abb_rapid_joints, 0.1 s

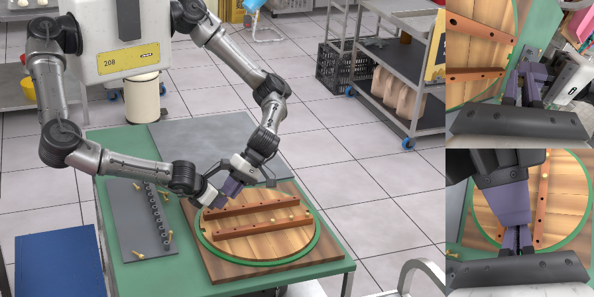R joints 65 18 -96 80 99 -34 -43, 520 70 983, 0 71 -71, 100 0 -1, 5. L joints 42 34 -55 91 82 -66 39, 521 100 1006, 0 -64 -77, 1 -77 64, 11. Torso joints 594. Base. Camera 1705 -666 1982, -73 46 -51, 52 85 1
T_ROB_R: MoveAbsJ [64.5,18.2,-95.7,79.5,98.8,-34.4,-43.5], vmax, fine, tool0;
T_ROB_R: g_MoveTo 5.3;
T_ROB_L: MoveAbsJ [41.8,33.8,-55.4,91.4,81.9,-65.9,38.7], vmax, fine, tool0;
T_ROB_L: g_MoveTo 11.3;
Set_torso [594.2];
Set_base [0.0,0.0,0.0];

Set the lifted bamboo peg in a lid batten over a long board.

T_ROB_R: MoveAbsJ [64.5,18.1,-95.8,79.4,98.7,-34.4,-43.5], vmax, fine, tool0;
T_ROB_R: g_MoveTo 20.3;
T_ROB_L: MoveAbsJ [41.7,33.8,-55.3,91.4,82.1,-65.9,38.6], vmax, fine, tool0;
T_ROB_L: g_MoveTo 0.5;
Set_base [-0.1,0.1,0.0];
